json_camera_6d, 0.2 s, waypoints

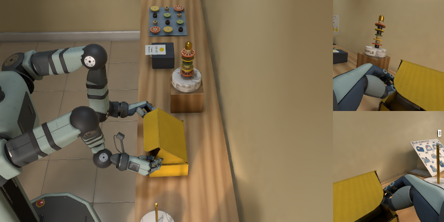R -30 180 1351, 71 -10 69, 65 45 -61, 5, tips 14 27 105, 20 47 107, 5 42 105, -8 36 47. L -46 27 1490, 78 63 1, -55 70 -45, 3, tips 14 -30 105, 21 -49 107, 5 -44 104, -8 -37 47. Base. Camera 1219, 0 -68 -74
{"right": {"position": [-0.030, 0.180, 1.351], "rotation": [0.251, -0.886, -0.390, 0.653, 0.453, -0.607], "gripper": 0.005, "thumb": [0.014, 0.027, 0.105], "index": [0.020, 0.047, 0.107], "middle": [0.005, 0.042, 0.105], "ring": [-0.008, 0.036, 0.047]}, "left": {"position": [-0.046, 0.027, 1.490], "rotation": [0.292, -0.344, -0.892, -0.555, 0.699, -0.451], "gripper": 0.003, "thumb": [0.014, -0.030, 0.105], "index": [0.021, -0.049, 0.107], "middle": [0.005, -0.044, 0.104], "ring": [-0.008, -0.037, 0.047]}, "base": [0.000, 0.000, 0.000]}

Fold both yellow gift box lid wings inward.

{"right": {"position": [-0.030, 0.180, 1.353], "rotation": [0.249, -0.888, -0.387, 0.663, 0.447, -0.600], "gripper": 0.004, "thumb": [0.014, 0.027, 0.104], "index": [0.020, 0.048, 0.107], "middle": [0.005, 0.044, 0.105], "ring": [-0.008, 0.036, 0.047]}, "left": {"position": [-0.047, 0.028, 1.491], "rotation": [0.287, -0.335, -0.898, -0.564, 0.699, -0.441], "gripper": 0.000, "thumb": [0.011, -0.047, 0.099], "index": [0.017, -0.034, 0.101], "middle": [0.005, -0.044, 0.105], "ring": [-0.008, -0.037, 0.047]}, "base": [0.000, 0.000, 0.000]}
